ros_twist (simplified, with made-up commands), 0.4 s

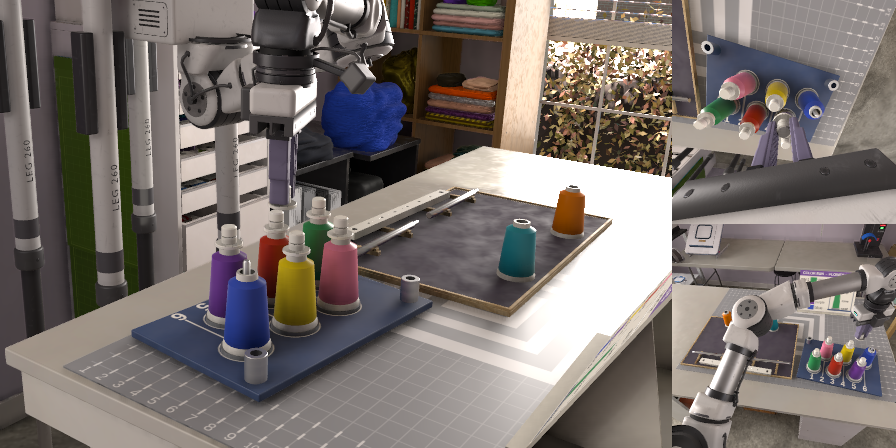R 702 -369 187, -1 0 -100, 43 -90 0, 17. Base. Camera 1244 -1022 436, -55 77 -32, 81 59 4

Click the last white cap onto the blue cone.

twist: {linear: {x: 0.005, y: -0.127, z: -0.066}, angular: {x: 0.00, y: 0.00, z: 0.00}}
gripper: {position: 0.000}
cmd_vel: {linear: {x: 0.000, y: 0.000}, angular: {z: 0.000}}
